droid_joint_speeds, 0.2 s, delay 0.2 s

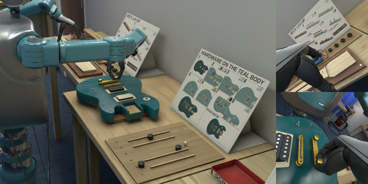R joints 95 14 -94 58 126 -88 -95, 502 -59 943, 1 -2 -100, -73 68 -2, 9, tips 13 35 124, 24 58 125, 7 60 125. L joints 51 77 -24 137 68 -87 51, 420 318 1049, 0 0 -100, -100 0 0, 96, tips 15 12 123, 21 -106 124, 4 -106 125. Torso joints 287. Base. Camera -293 -1509 1612, 49 77 -41, 85 -53 1

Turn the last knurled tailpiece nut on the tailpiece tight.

[0.38, 0.55, -0.53, 1.16, -0.60, 1.49, 2.26, 1.00, 0.007, -0.001, 0.002, 0.000, 0.000, 0.000, 0.000, 0.000, 0.000, 0.01, 0.00, 0.01, 0.00, 0.02, -0.01, -0.01, 0.00, 0.000, 0.000, 0.000, 0.000, 0.000, 0.000, 0.000, 0.000, 0.000, -0.005, 0.000, 0.000, 0.00]
